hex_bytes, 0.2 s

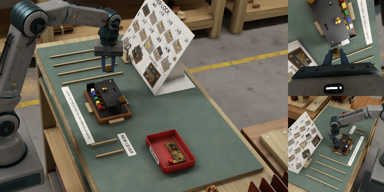R -79 1097 1585, -1 100 0, -100 -1 -6, 24. Base. Camera 2104, 4 61 79, 100 -6 0

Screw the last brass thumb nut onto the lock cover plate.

8847E38288097FE4CDDA9800800800
